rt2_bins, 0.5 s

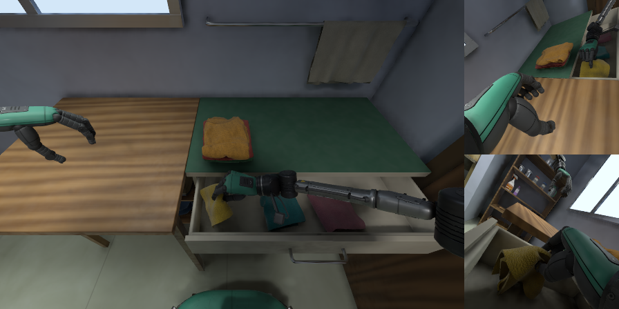R 424 45 749, 3 63 -78, 10 77 62, 0, tips 13 37 123, 17 57 125, 7 45 63, -10 43 56, -22 42 51. L 445 376 962, 0 -26 -97, -65 74 -20, 60, tips 15 -9 125, 21 -84 125, 4 -84 125, -13 -84 121, -28 -87 109. Base. Head 0 41. Camera 141 0 1286, 66 0 -75, 0 -100 0

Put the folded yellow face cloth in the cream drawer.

0 128 119 125 123 126 136 255 128 128 128 128 128 128 128 128 128 128 128 128 128 128 128 128 128 128 128 128 128 96 128 128 128 128 128 128 128 128 128 128 128 128 128 128 128 128 128 128 128 128
